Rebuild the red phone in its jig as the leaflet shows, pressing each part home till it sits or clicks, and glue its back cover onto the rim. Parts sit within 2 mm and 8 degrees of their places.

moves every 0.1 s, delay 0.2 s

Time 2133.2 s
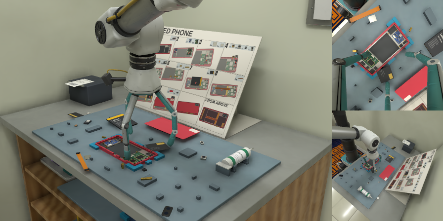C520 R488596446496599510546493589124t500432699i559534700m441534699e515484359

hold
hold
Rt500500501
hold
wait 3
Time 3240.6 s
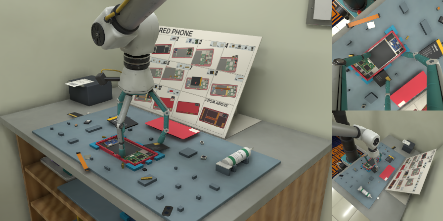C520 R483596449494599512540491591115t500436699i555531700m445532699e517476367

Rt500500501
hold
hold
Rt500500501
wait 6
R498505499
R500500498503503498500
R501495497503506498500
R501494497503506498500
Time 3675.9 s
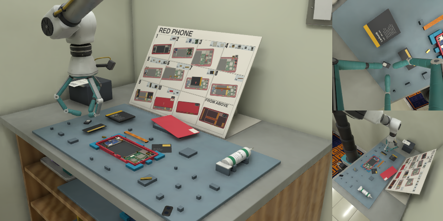C520 R442599489500600500472500404030t500478668i519511667m481511667e487480422

hold
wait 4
R500506501e496502503
R501511502
R501515503500499500500
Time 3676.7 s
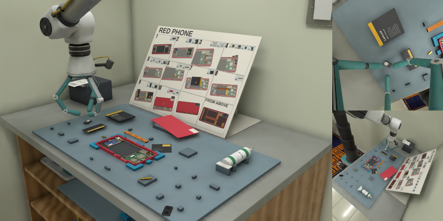C520 R442599490500600500476500403030t500478668i519511667m481511667e486480423

R500514503
R499513501
R499510500
hold
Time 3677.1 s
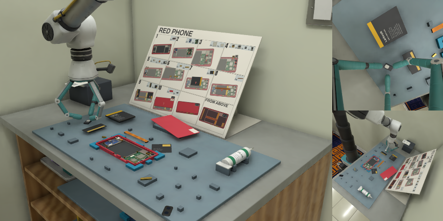C520 R442603491500600500477500403030t500478668i519511667m481511667e484481424

R499504499
hold
Rt500503500i498499500m502499500
Rt500505500i496498500m504498500
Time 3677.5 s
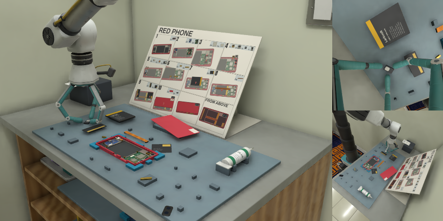C520 R442605491500600500477500403030t500478668i519511667m481511667e483483424

Rt500505500i496498500m504498500
Rt500505500i496498500m504498500
R498500500t500505500i496497500m504498500
Rt500505500i496497500m504498500
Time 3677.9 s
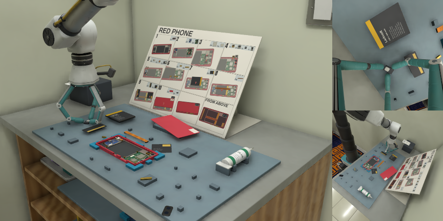C520 R443605491500600500477500403022t500483668i515509667m485509667e483483424

Rt500505500i496498500m504498500
Rt500501499i498499499m502499499
Rt500503497i494498496m505497496
Rt500505496i491496494m508496495
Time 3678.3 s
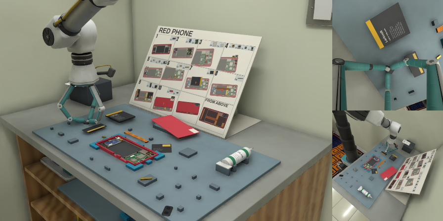C520 R442605491500600500477500403014t500488668i513507668m487507668e483483424

Rm509496495
R499501499t500504498m508497496
hold
hold
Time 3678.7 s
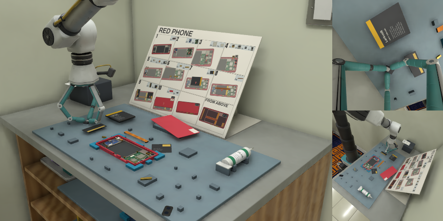C520 R442605491500600500477500403013t500490666i513506667m487506667e483483424

R499499499
R499498499
R499495499
R498493500
R498491500
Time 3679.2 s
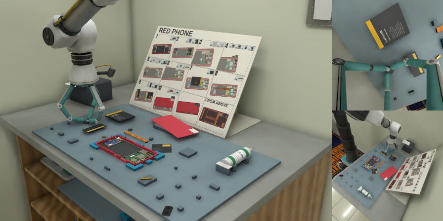C520 R442605491500600500477500403013t500490666i513506667m487506667e484483424

R498491500
R499491499
R499493499
hold
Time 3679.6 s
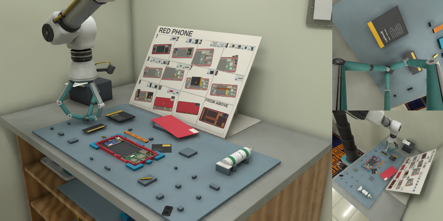C520 R442602491500600500477500403013t500490666i513506667m487506667e484481424

R498498500
hold
hold
hold
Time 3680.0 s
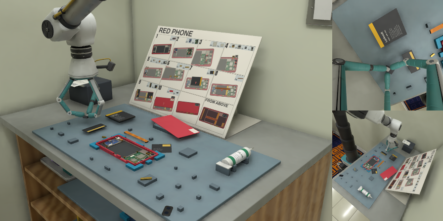C520 R442600491500600500477500403013t500490666i513506667m487506667e485480424

R500500497500504500500
R502499493500509500500
R505499486500518500500
R507500480500526500500
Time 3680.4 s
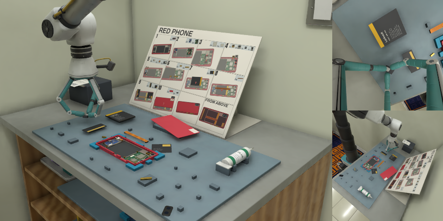C520 R443600491500600500475500403013t500490666i513506667m487506667e485480424

R509501476500533500500e516504483
R510501474499536500500
R511500473499537500500
R510500473499537500500
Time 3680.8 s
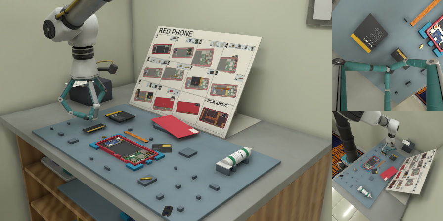C520 R445600484500600500448500415012t500490666i513506667m487506667e490481419

R510500473500537499500
R510501473500537499500
R510501473500537500500
R510501473500537500500
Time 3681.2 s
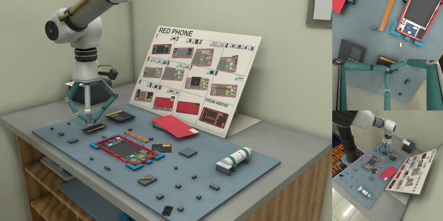C520 R449600476500600500417500444012t500490666i513506667m487506667e496482412

R511501473500537500500e514507473
R510501473499537500500
R510500474500537500500
R510500474499538500500
